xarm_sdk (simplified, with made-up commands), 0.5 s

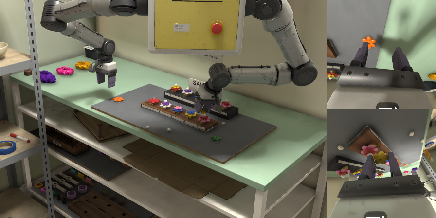R 172 -56 111, 27 31 -91, -44 88 17, 34. L 471 372 101, 0 0 -100, 65 76 0, 61. Base. Camera -1465 89 836, 91 1 -41, 1 -100 1
right.set_servo_cartesian([171.9, -55.9, 111.0, 169.2, 22.0, -157.5])
right.set_gripper_position(310)
left.set_servo_cartesian([470.9, 372.1, 101.3, -180.0, 0.1, 139.6])
left.set_gripper_position(555)
base.move(0.0, 0.0, 0.0)

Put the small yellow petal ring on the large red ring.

right.set_servo_cartesian([262.6, 23.0, 110.6, 171.2, 11.8, -167.3])
right.set_gripper_position(309)
left.set_servo_cartesian([472.1, 379.2, 100.0, -180.0, 0.0, 139.6])
